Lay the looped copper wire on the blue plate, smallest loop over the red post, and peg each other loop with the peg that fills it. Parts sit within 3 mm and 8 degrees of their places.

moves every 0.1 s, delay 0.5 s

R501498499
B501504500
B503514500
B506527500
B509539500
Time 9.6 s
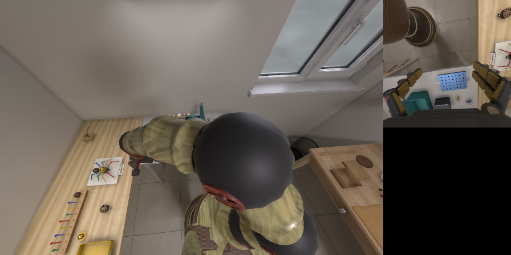C555 R445672306500600500400500503132e515536264

B512549500
B513554500
B513554500
B511551500
B510543500
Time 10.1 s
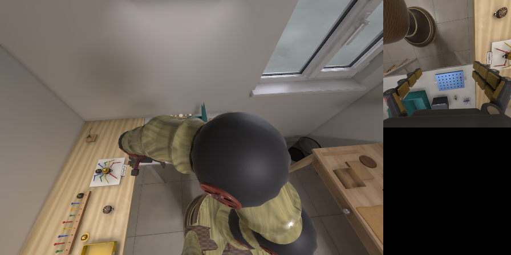C555 R444672307500600500400500503132e512537265

B507532500
B504518501
hold
hold
hold
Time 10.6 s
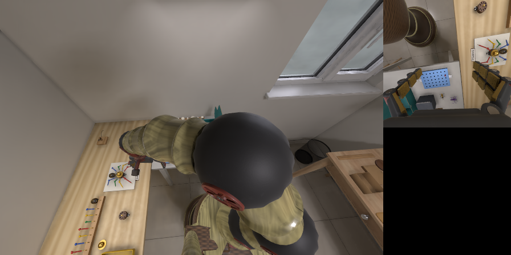C555 R446672306500600500400500503132e517536264

hold
hold
R508499501500499500481
R521498503500498500500
R536499506500496500500
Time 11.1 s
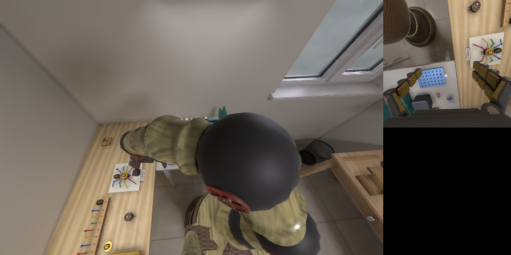C555 R446671306500600500400500504132e515536264

R545500509500495500500
R553501511501494500500
R557502512501493500500
R560502512500492499500
R561501513500492499500
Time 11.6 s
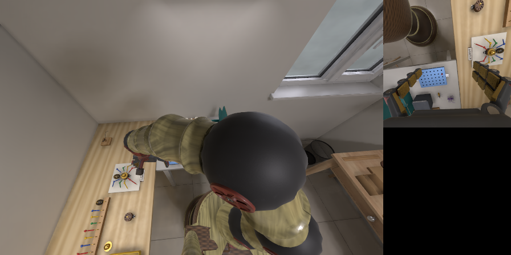C555 R453672308500600500400500500130e520535264

R561501513501493499500
R561502513501493499500
R561502512501493498500
R561502513501493498500
R561501513501492498500
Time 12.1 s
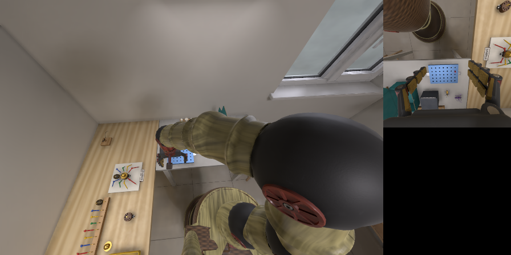C555 R481673314499600499401499487113e534532260

R562502513501492498500
R562502513501493498500
R562502513501493498500
R561501513500493498500
R561502513500493498500
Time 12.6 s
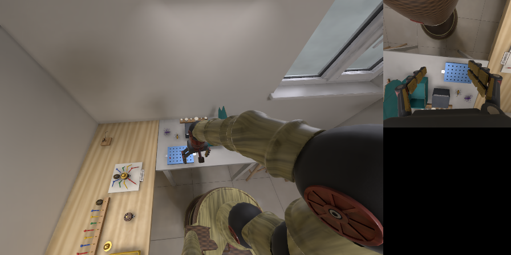C555 R512675321498600499403498474113e543531255

R562502513501492497500
R562503513501492497500
R561503515501492498500
R560505519500492498500
R557508524500492498500
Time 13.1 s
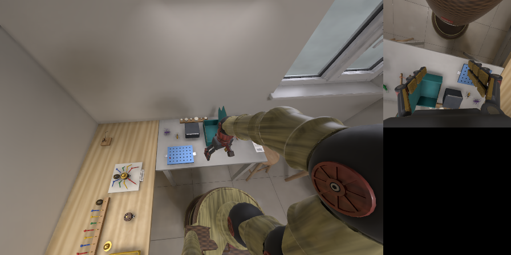C555 R543677328498600499408498462113e547531258

R554512529500491498500
R547516534501491498500
R540519539501491498500
R530522543501491498500
R522524546501492498500
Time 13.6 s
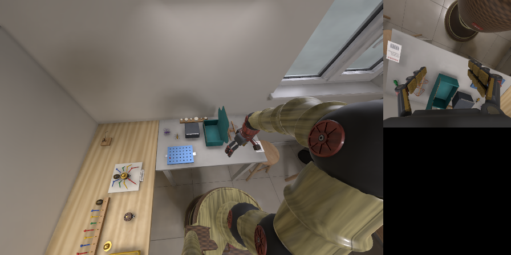C555 R573679337498600500414498448113e555534270

R512525548501493498500
R504526549501494499500
R497527549501494499500
R493528548501494499500
R489528548502494499500
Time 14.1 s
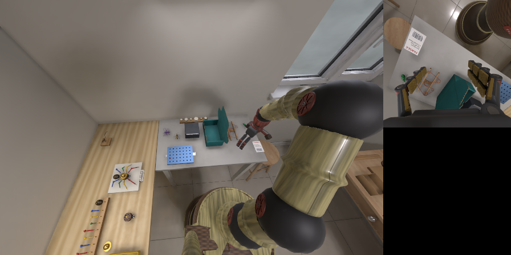C555 R592690357499600499424498435113e566544292

R487527548502495499500
R487525545502496500500
R489522539502496500500
R491517529502497500500
R493510520501497500500
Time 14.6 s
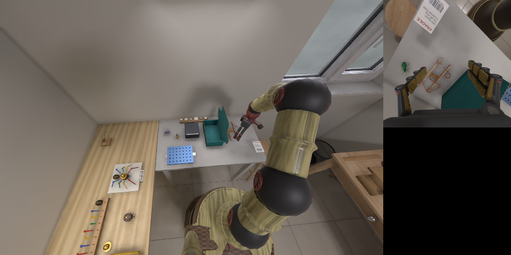C556 R591705382500600498431499427113e569560313

R496504511
hold
hold
hold
hold
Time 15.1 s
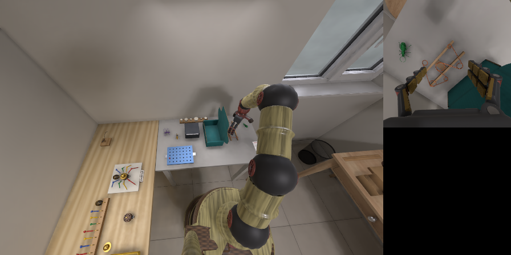C556 R587716399500600499436499423113e568573326

hold
R499498499
R499497499
hold
hold
hold
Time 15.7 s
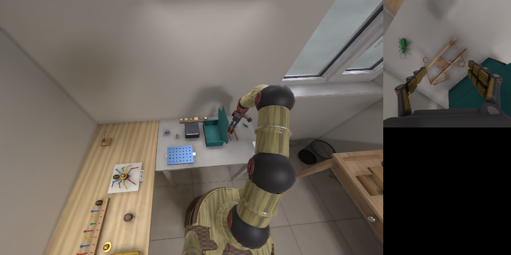C556 R586716401500600499437499423113e568574327

R497504498
R494510496501500499500
R491516495
R491517496
R493517497
R496515498
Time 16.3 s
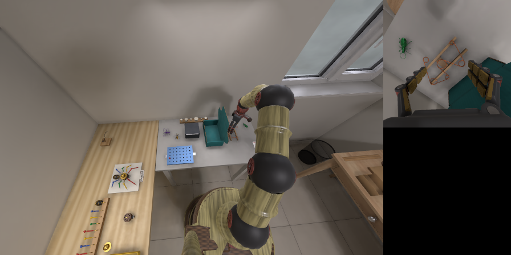C556 R586716401500600500437500423113e568574327

R499513498501501499500
R500511498
R500509498500500500500
R500506500
R500503499
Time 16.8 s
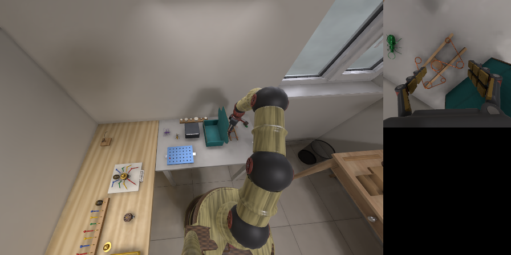C556 R582726399501600500437501423113e566579330

R500500499
hold
R500498499500500500487
hold
hold
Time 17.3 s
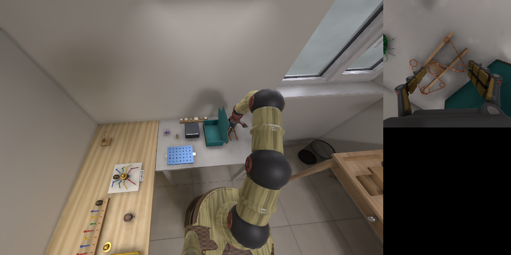C556 R582731399501600500436501423113e566582332

hold
hold
hold
hold
hold
R500499499500500500495
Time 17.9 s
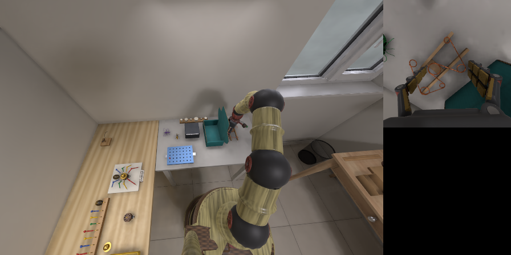C556 R582731399501600500436501423112e567582332

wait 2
R500491499
R500482498500500501500
R501470495
R503465488
R508465474
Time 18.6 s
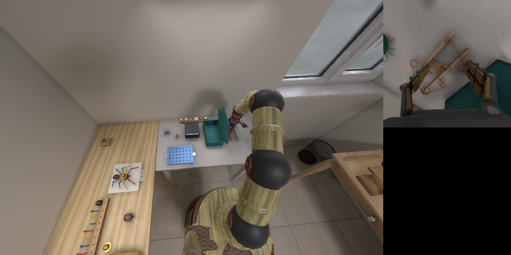C556 R582730399502600500436501423103e566582332

R512472460499500501500
R514476453499501501500
R513478451499502500500
R510479451499504500500
R506481449499506500500
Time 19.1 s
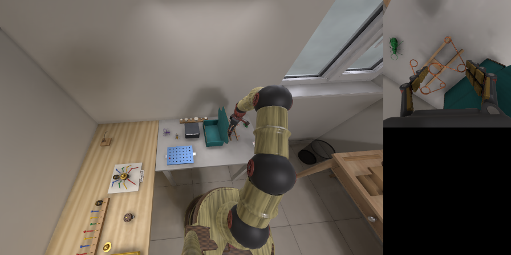C556 R584717394501600501436501423103e567571323

R503482449499510500500
R499483448498514500500
R493486448498517500500
R487489449499518500500
R479492451499518500500
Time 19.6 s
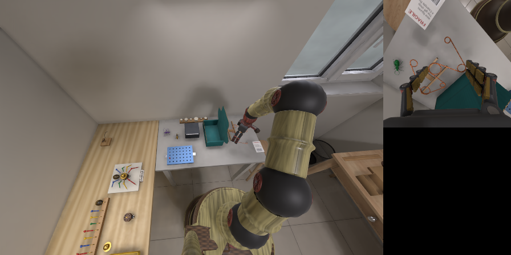C556 R589706370500600501432501427103e568555306

R473495453499518500500
R465499459499518500500
R459503465499518501500e483493487
R454506473499518501500e482496494
R451507481500518501500e481499499
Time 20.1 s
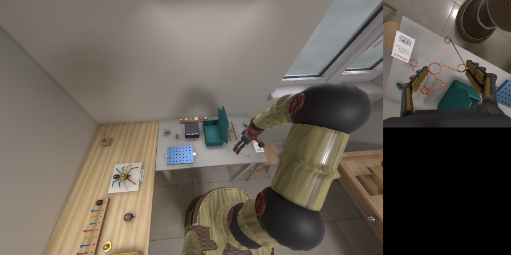C555 R585700344500600501414501449103e564544288

R449509486500518501500e480502503
R448509491500518502500e479504507
R447509497500518502500e478507511
R447510501500518502500e476508514
R447509505500518502500e475510516
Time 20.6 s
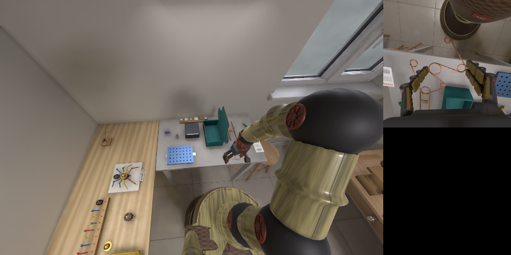C555 R564703328502600500402502480103e554541281

R447509508500518502500e474510518
R448508512500518502500
R449508513500518502500
R449507516501518502500
R449507518501517502500
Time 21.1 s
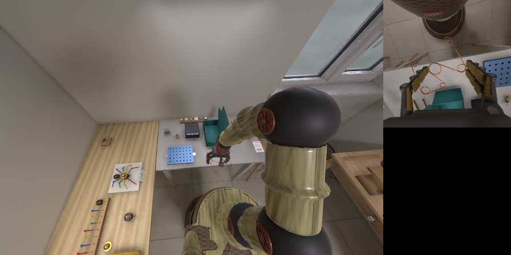C555 R537708327502600500401502514103e542543285

R450506520500517502500
R451505522500516502500
R451504524501514502500
R452504525501511501500
R452503526500507501500
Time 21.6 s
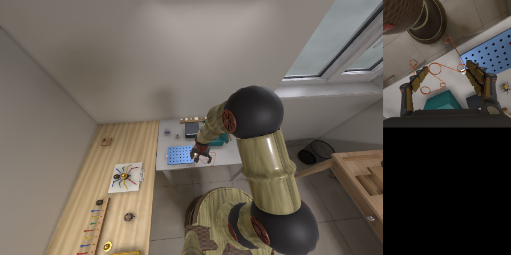C555 R511713334502600500411502545103e527549293

R454503526
R461506523
R469510519
R482515511
R492516505
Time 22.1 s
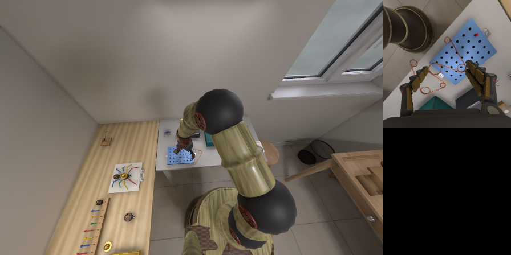C555 R486716346501600499423501564103e513557300

R499510500
R501502499
hold
hold
hold
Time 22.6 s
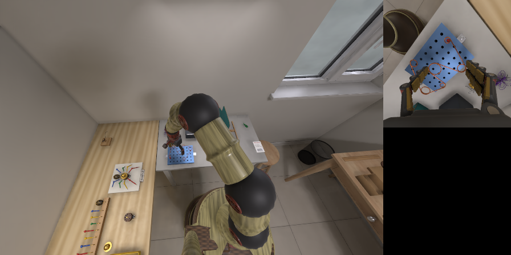C556 R472722354501600499423501564103e505566306

hold
hold
R502498499
hold
hold
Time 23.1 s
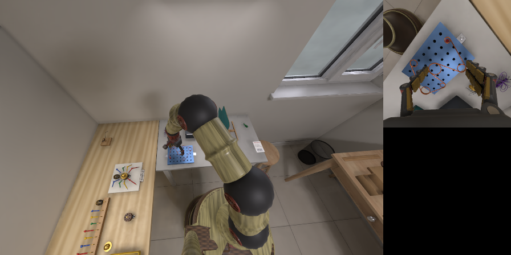C555 R472723355500600500423501564103e505566307

hold
R501502499
R501507499
R501510499
R501510499
R501510499
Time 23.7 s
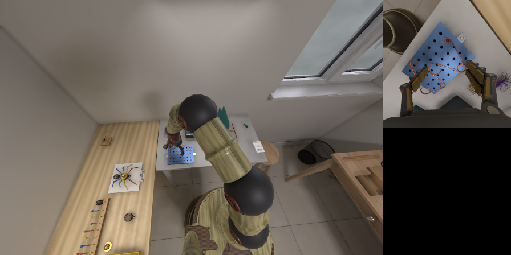C555 R472723355500600499423501564103e505566307

R501509499
hold
R501500499
hold
hold
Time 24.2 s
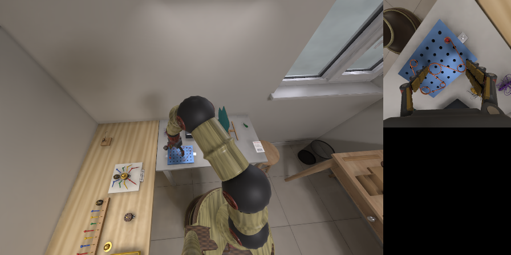C556 R473729354500600499423501564103e503570309

R501499499500500500510
R501499499500499500509
hold
R500499499500500500500
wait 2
R501496499
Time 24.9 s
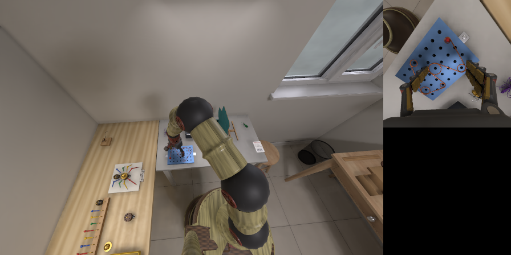C555 R473730355500600500423500564103e503571310

R501490499
R501482501500501500460
R502475509500503500460
R503472519500507500460
R503474530500511500500
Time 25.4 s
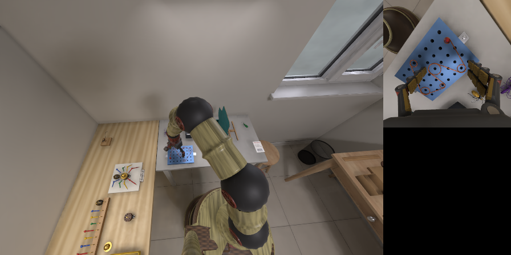C556 R472730354500600500423500564112e503571310

R503478539500514500460
R504481543500516500460
R505482544500516500460
R505482544501516500460
R504482544501515500460
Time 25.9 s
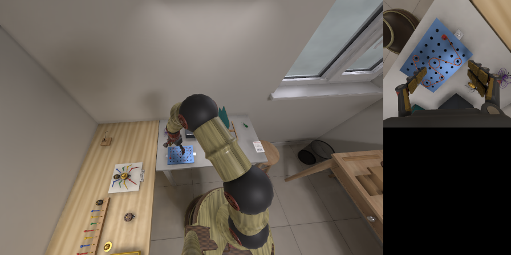C555 R473720360500600500428500569107e507566309

R504485544501515500465
R504487546501516500500
R504490546502516500500
R504492546503516500500
R505496545503515500500
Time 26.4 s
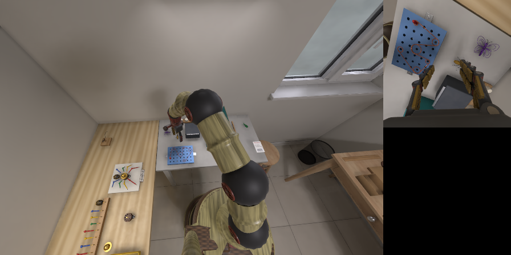C556 R475711383500600499450500586064e510569317

R505500544503514501500
R504506537503511501500
R503510529502508501500
R502514522502505500500
R503517518
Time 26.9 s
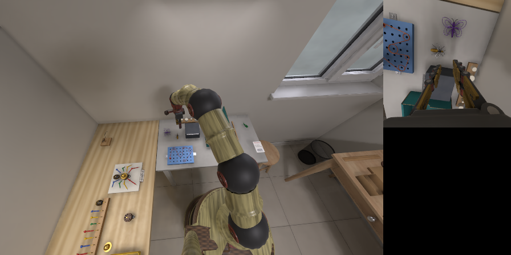C556 R476707407500600501476499597033e512579327

R502516514
R502513509
R501507503
hold
hold
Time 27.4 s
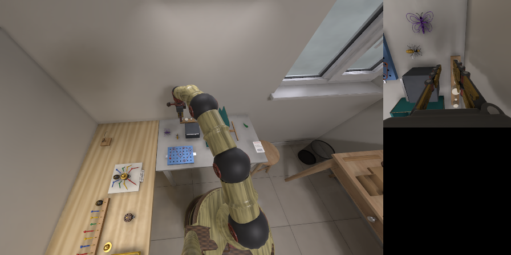C556 R478712424500600503492497600033e512592336

R501498499
R501499499
R501501502
R500505506
R501511507
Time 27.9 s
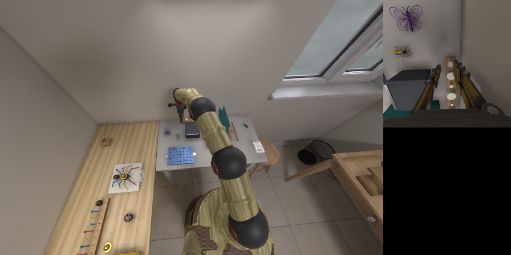C556 R478717427500600504492496600033e512597337

R501515505
R501514502
R501511500
R501506499
R501503498
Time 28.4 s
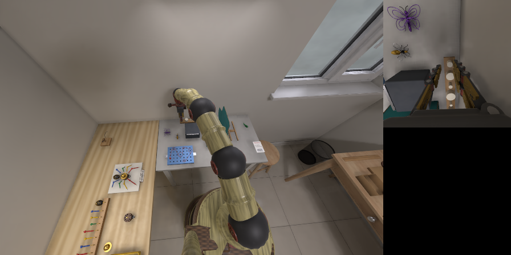C556 R478719429500600504492496600033e511601340

hold
hold
R501498499500500500477
hold
hold
